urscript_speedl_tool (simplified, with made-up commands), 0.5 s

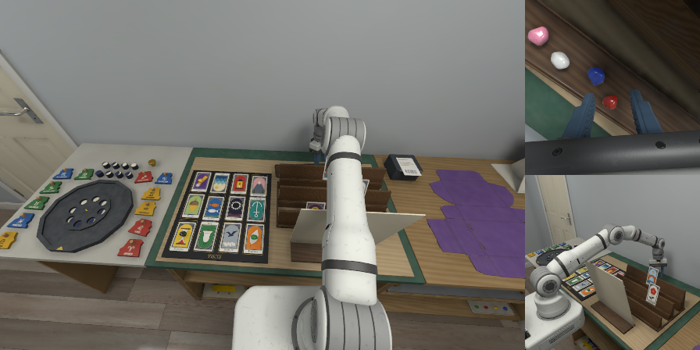R 274 723 741, 11 98 -14, -73 -1 -68, 40. Base. Head 0 48. Camera 804, 0 74 67, 100 0 0

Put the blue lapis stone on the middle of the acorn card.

speedl(in_tool([0.025, -0.036, 0.004, 0.01, 0.00, -0.09]), a=5)
rq_move(162)
set_base([0.000, 0.000, 0.000])
set_head([0.00, 0.00])
